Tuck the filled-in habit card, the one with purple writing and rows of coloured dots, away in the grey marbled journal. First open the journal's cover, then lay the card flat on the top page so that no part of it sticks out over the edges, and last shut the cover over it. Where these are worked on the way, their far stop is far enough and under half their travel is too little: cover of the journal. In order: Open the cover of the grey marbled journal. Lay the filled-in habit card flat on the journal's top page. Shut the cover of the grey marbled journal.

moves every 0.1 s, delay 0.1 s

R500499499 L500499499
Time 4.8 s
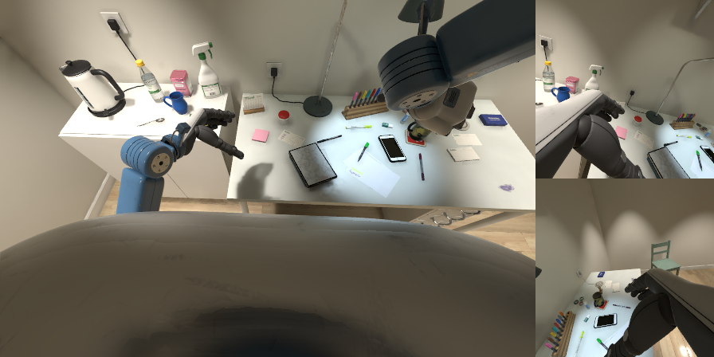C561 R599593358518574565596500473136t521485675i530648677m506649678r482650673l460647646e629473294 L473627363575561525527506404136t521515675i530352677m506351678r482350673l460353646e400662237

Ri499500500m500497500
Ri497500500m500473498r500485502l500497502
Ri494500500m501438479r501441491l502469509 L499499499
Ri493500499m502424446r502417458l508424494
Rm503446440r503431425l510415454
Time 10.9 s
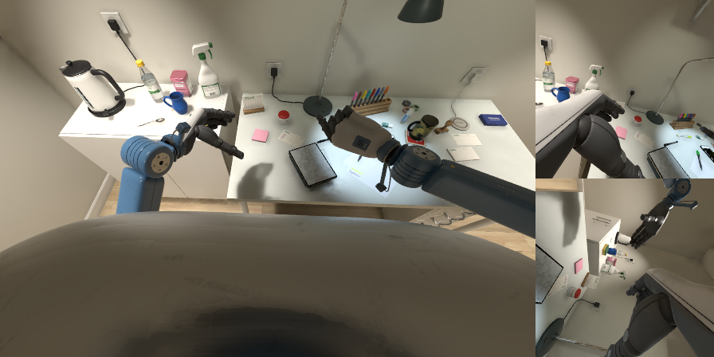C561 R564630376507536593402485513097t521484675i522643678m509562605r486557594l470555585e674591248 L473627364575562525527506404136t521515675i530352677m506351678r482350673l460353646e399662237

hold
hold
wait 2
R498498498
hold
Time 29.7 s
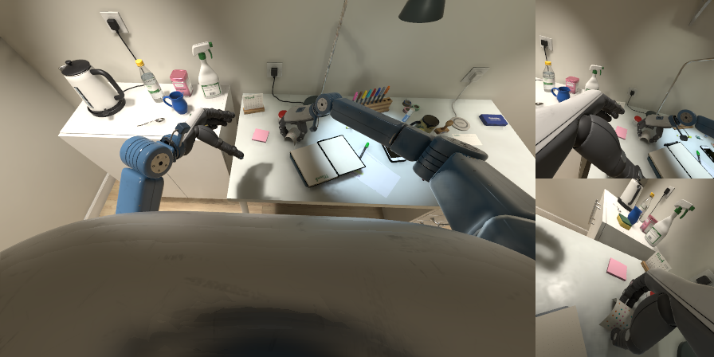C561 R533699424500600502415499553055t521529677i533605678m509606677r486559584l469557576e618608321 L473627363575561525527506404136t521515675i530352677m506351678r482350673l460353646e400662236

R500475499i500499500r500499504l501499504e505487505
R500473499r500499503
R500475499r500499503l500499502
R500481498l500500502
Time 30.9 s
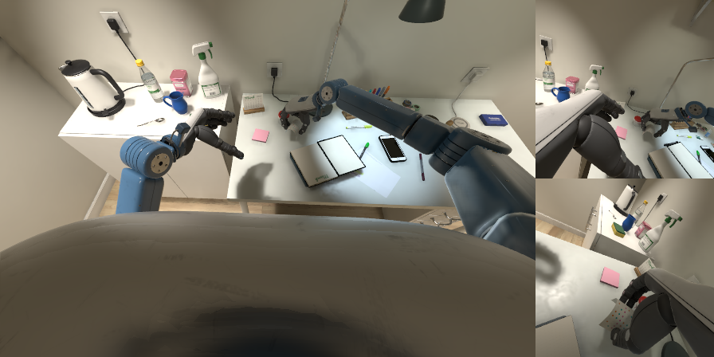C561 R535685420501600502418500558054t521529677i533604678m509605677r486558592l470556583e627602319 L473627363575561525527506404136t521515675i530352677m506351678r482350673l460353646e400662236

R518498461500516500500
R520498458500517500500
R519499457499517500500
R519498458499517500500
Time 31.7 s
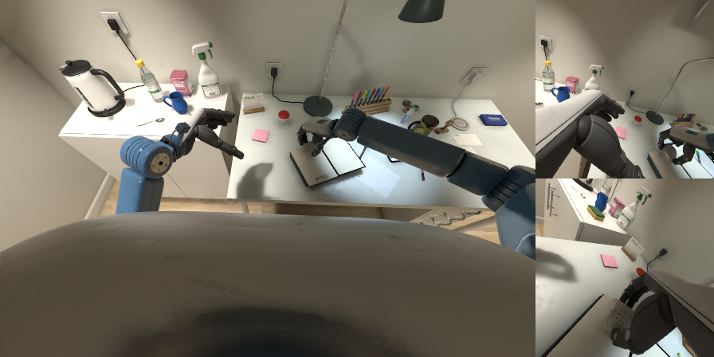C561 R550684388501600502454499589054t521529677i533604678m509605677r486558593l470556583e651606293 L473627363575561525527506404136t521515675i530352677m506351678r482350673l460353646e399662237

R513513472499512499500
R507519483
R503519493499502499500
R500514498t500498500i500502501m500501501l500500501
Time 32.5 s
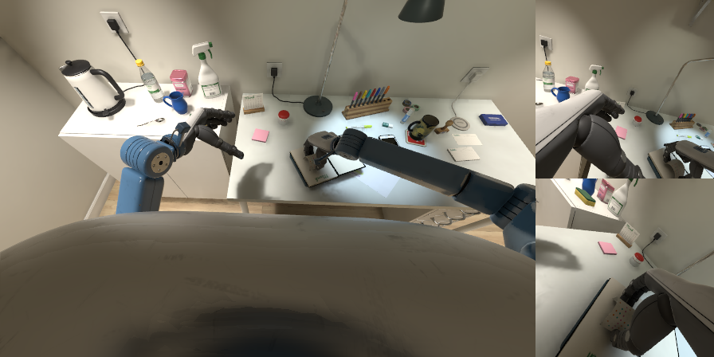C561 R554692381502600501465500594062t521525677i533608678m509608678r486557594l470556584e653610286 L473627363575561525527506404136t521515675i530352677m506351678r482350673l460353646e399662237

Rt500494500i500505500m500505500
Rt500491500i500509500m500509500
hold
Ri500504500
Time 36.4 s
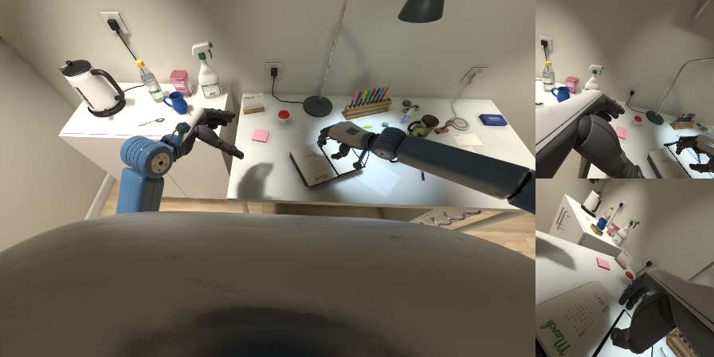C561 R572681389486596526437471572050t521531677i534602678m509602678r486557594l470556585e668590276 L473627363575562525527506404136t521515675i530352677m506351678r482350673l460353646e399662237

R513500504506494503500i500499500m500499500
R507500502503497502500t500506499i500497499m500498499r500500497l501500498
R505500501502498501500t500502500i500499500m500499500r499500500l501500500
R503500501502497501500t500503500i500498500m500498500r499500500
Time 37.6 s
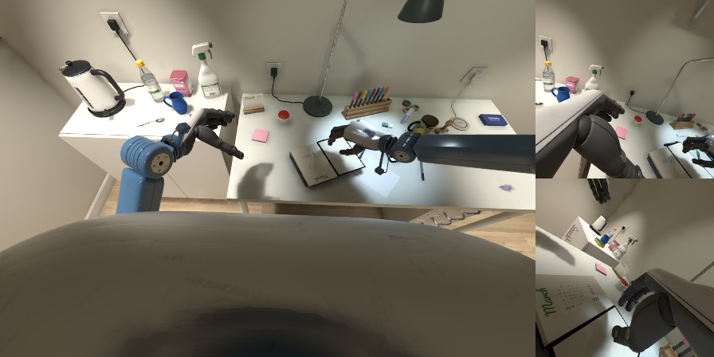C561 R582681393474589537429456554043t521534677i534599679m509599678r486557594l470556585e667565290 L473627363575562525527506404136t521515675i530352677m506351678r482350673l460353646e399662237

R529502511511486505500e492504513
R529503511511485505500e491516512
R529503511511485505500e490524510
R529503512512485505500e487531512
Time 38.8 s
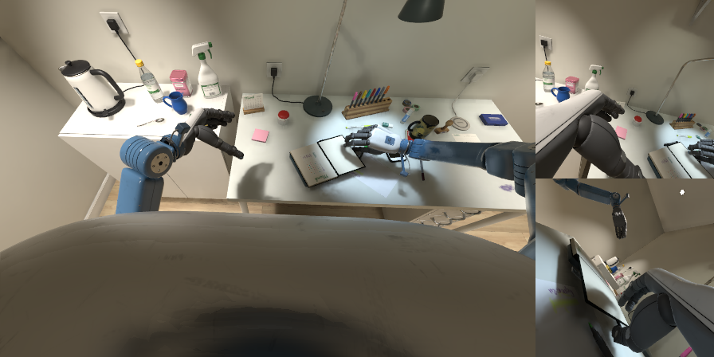C561 R602696402445570546423436505043t521534677i534599679m509599678r486557594l470556585e651590303 L472627363575562525527506404136t521515675i530352677m506351678r482350673l460353646e399662236

R490492496
R495484498500500498500
R496478499500500495500e511475498
R494473498499500491500t500502500i500498500m500498500
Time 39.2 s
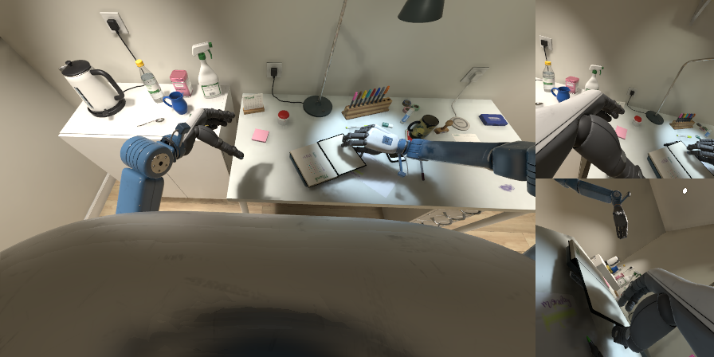C561 R599691401448572546421439506043t521534677i534599679m509599678r486557594l470556585e655584301 L473627363575562525527506404136t521515675i530352677m506351678r482350673l460353646e399662236

R489468496499500487500t500504499i500496499m500497499l500500499
R485465494499500484500t500506499i500495499m500497499r500500496l500500496
R479464492498499483500t501507499i500495499m500496499l501500496e516460487
R476464491498499482500t500504500i500498500m500498500r500500496l501501496e513464487
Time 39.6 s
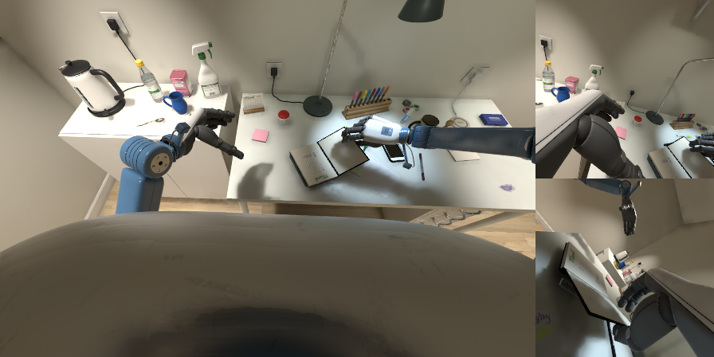C561 R594679400464582545410457507034t521539676i534593678m509595677r486557590l470556581e663566296 L473627363575561525527506404136t521515675i530352677m506351678r482350673l460353646e399662237

R473466490498500482500t500504499i500498499m500498499r500500496l501501496e508467493
R471469490499500483500t500504499i500498499m500498499r500500496e502463501
R470474489499500484500t500503500i500498500m500498500r500501496l500501497e493461512
R469478489498499485500t500502500m500498500r500501496l500501497e485456523
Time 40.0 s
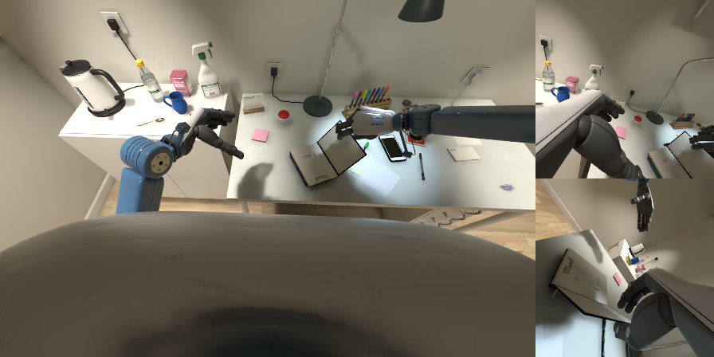C561 R584668396485589544402480508026t522544675i534591677m509592677r486557586l470557577e665551294 L473627363575561525527506404136t521515675i530352677m506351678r482350673l460353646e399662237

R469482489498499486500t500495501i500503501m500502501r500500506l500498506e478452529
R476488491499500490500t500498501i500500501m500499501r499499509l500498509e479461525
R485494493499500493500i500501501m500501501l500499507e482474520
R492497495499500496500t500505499i500497499m500498499r500501501l501500500
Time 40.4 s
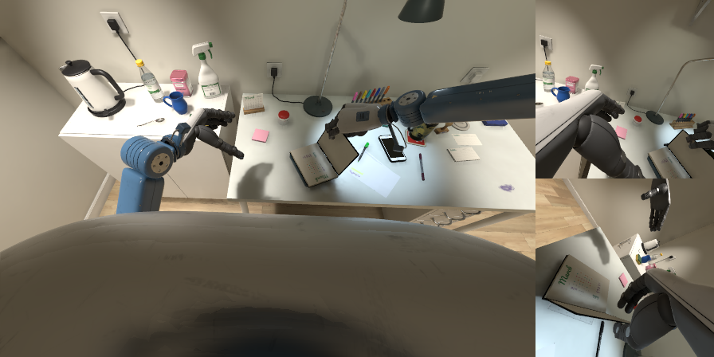C561 R576663392499590543400495508029t522542676i534592678m509592678r486557593l469556584e659535303 L473627363575561525527506404136t521515675i530352677m506351678r482350673l460353646e400662237

R492497496499499496500t500501500i500498500m500498500r500501501l501500501
R492498495499500496500t500501500i500498500m500499500l501500501e489490511
R490497496499500496500t500503500i500498500m500498500r500500498l500500499e491495510
R490497497499500496500t500500501i500499500m500499500r500500501l500500501e493497508
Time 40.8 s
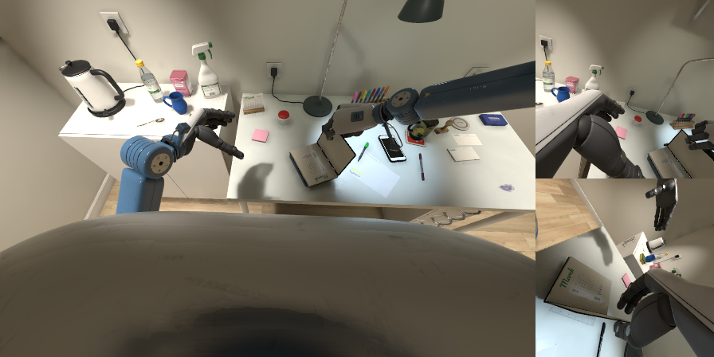C561 R573663391504591542400501508024t522544676i534589678m509591678r486557593l470556584e655530307 L473627363575562525527506404136t521515675i530352677m506351678r482350673l460353646e399662237

R489496497500500496500t500501500i500499500m500499500r500499500l501500500e492496509
R490497495500500496500t500498500i500501500r500500502l500500501e492496508
R490496495500500497500e492496508
R489498495499500496500t500497500i500503500m500502500e491497509
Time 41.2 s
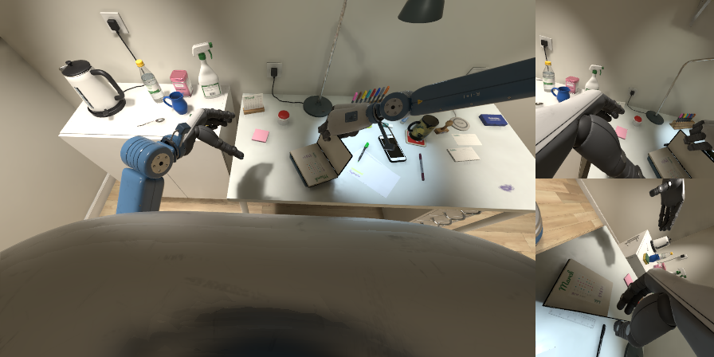C561 R570662390509590542400506507024t522544676i534589678m509590678r486557594l470555585e651527310 L473627363575562525527506404136t521515675i530352677m506351678r482350673l460353646e399662237

R488500494499500495500e491500510
R487501494500500495500e491502510
R488501494500500495500
R489501494500500495500e494507508
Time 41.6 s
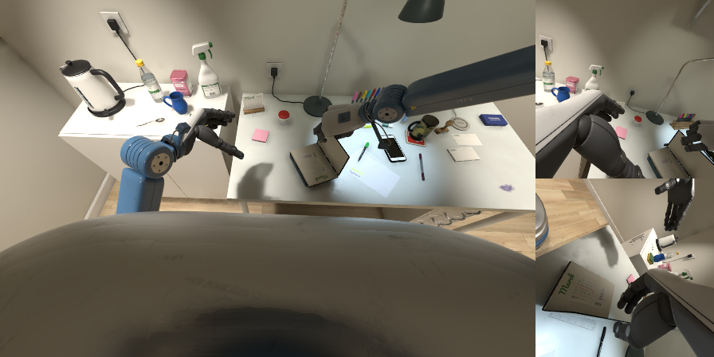C561 R566662389515590541401513508029t521542676i534591678m509592678r486557594l469556585e649527312 L473627363575562525527506404136t521515675i530352677m506351678r482350673l460353646e400662237

R489501493499500494500e495508508
R488501494500499494500e495510508
R483505492500499493500t500498500i500502500m500502500e495520510
R472511489500500489500e490534517
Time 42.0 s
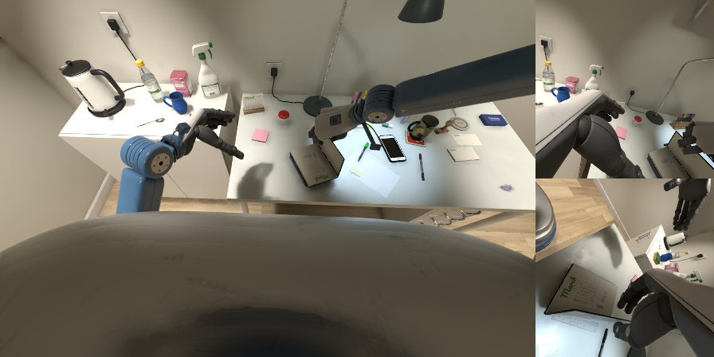C561 R561664387523589541403522507029t521541676i534592678m509592678r486557594l469556585e648532315 L473627363575562525527506404136t521515675i530352677m506351678r482350673l460353646e400662237

R463517486499500486500t500497500i500503500m500503500e480546526
R461525486499500484500t500496500i500504500m500504500e472551531
R465529487500500485500i500503500m500503500e468550530 Le502500502
R470533488500499488500t500496500i500504500m500504500e469551524 L499499499
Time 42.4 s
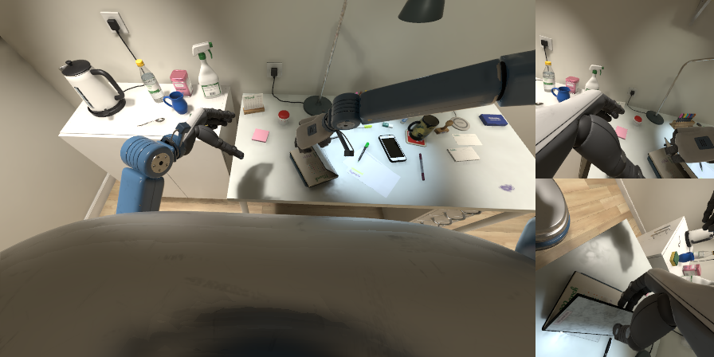C561 R548673381541583539409542507038t521537676i534596678m509597678r486557594l469556585e638551326 L473627363575562525527506404136t521515675i530352677m506351678r482350673l460353646e400662237

R476533490500499491500e475554515
R483532492500499494500e485553505
R488527494e492550497
R491520495e496536495
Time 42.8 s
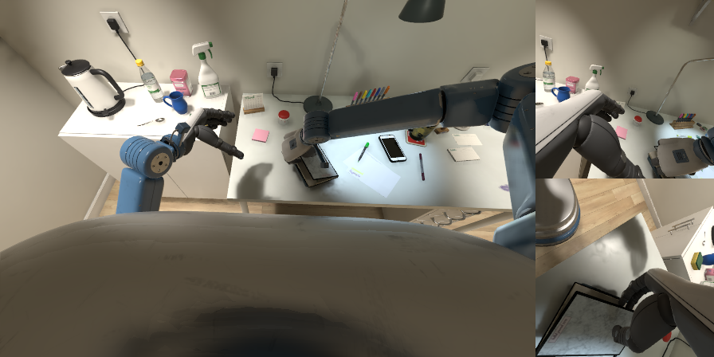C561 R541685378549579538414551506043t521535676i534599678m509599678r486557594l469556585e631571329 L473627363575561525527506404136t521515675i530352677m506351678r482350673l460353646e400662236

R492514496e497527495
R489509495501499502500e498525494
R487506493501500502500e499526493
R487501493501500503500e498522494
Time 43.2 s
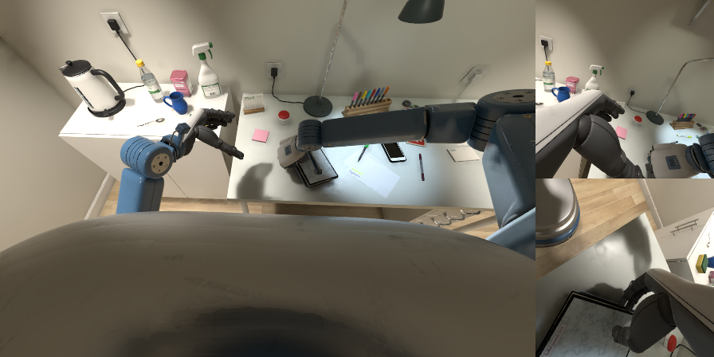C561 R537690377548579538413549507043t521535676i534599678m509599678r486557594l469556585e630582327 L473627363575561525527506404136t521515675i530352677m506351678r482350673l460353646e400662236

R489497495e499514496
R494496497
hold
hold
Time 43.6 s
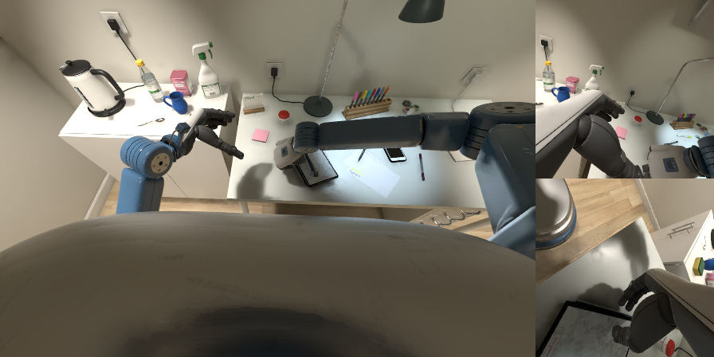C561 R534690376546580539412547507043t521535676i534599678m509599678r486557594l469556585e630586326 L473627363575561525527506404136t521515675i530352677m506351678r482350673l460353646e400662237

hold
hold
hold
R501499499
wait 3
R499487499t500497500i500503500m500503500e504504496
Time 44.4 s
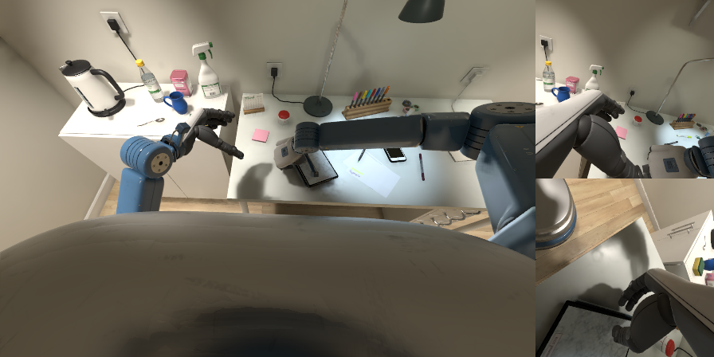C561 R534690376546580539412547507043t521535676i534599678m509599678r486557594l469556585e630586326 L473627363575561525527506404136t521515675i530352677m506351678r482350673l460353646e400662237

R500474498500500501500t500493500i500506500m500506500e509506491
R505462495500500504500t500490500i500509500m500509500e520508481
R512458490500500506500t500489500i500510500m500510500e529499477
R522457487501500509500t500491500i500508500m500508500
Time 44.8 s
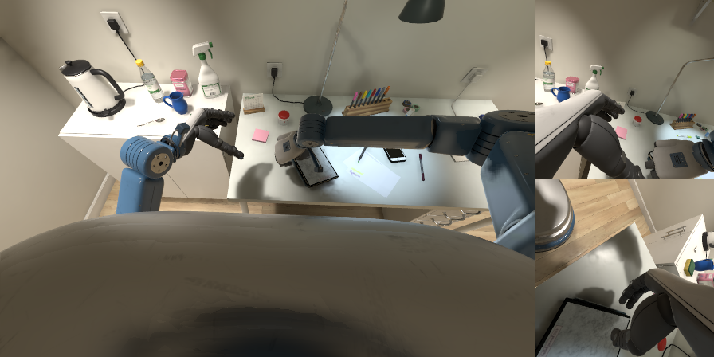C561 R536677374542582539410543506062t521525676i534608678m509609678r486557594l469556585e638587319 L473627363575561525527506404136t521515675i530352677m506351678r482350673l460353646e400662236

R528460485501500511500
R533464484501500512500
R531467484501500512500e544477456
R526474487500501510500
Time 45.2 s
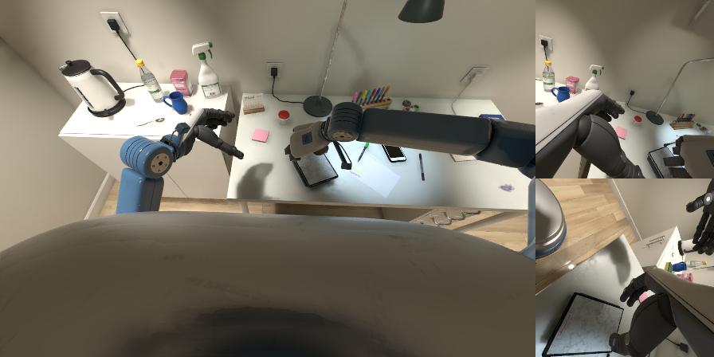C561 R546662368528587541404528506072t521520676i534613678m509613678r486557594l469556585e656579302 L473627363575561525527506404136t521515675i530352677m506351678r482350673l460353646e400662237

R518481491500501507500
R509490495499501504500
hold
R500499499
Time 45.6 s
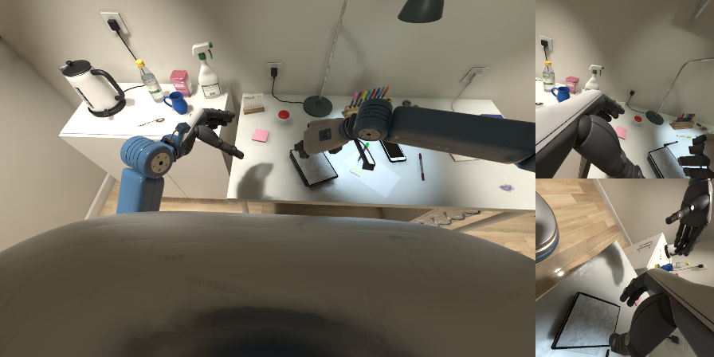C561 R551657366521589541402520507072t521520676i534613678m509613678r486557594l469556585e663576295 L473627363575561525527506404136t521515675i530352677m506351678r482350673l460353646e400662237

hold
hold
hold
hold
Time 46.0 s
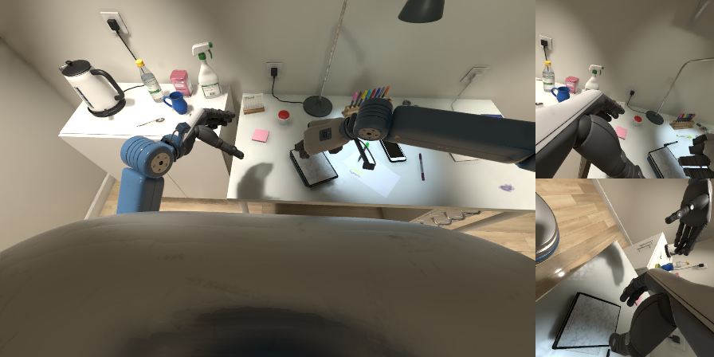C561 R551657366522589540402521507072t521520676i534613678m509613678r486557594l469556585e663575294 L473627363575561525527506404136t521515675i530352677m506351678r482350673l460353646e400662237

hold
hold
hold
hold
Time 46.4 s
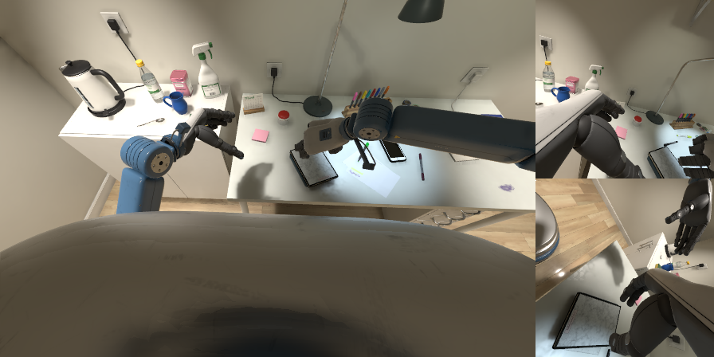C561 R551657366522589540402521507072t521520676i534613678m509613678r486557594l469556585e663575295 L473627363575562525527506404136t521515675i530352677m506351678r482350673l460353646e400662237

hold
hold
hold
hold
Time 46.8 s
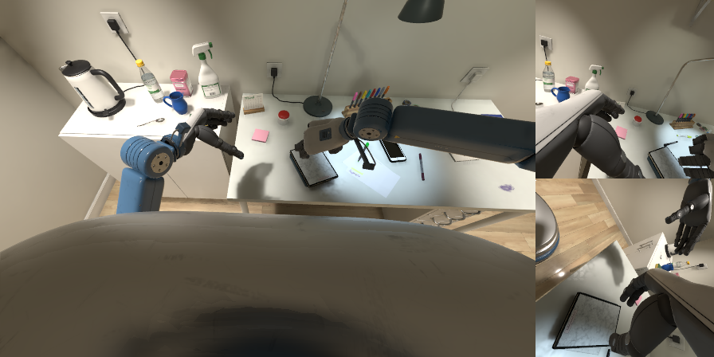C561 R551657366522589540402521507072t521520676i534613678m509613678r486557594l469556585e663575295 L473627363575562525527506404136t521515675i530352677m506351678r482350673l460353646e400662237

done
